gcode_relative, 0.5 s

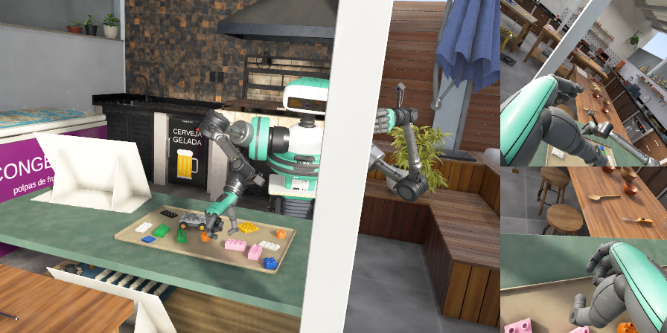R 693 -271 67, 15 15 -98, 67 -75 -1, 22, tips 16 21 106, 17 73 108, 6 44 75, -10 40 66, -21 39 60. L 452 136 431, 9 -98 -16, -99 -8 -8, 96, tips 15 12 123, 21 -106 124, 4 -106 125, -13 -107 122, -28 -104 102. Base. Camera 1740 -157 568, -97 -4 -25, -6 100 7

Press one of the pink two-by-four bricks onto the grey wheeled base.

T1 G91 G1 X-43.2 Y19.7 Z-0.6 A0.0 B-0.1 C-1.1 S22.6
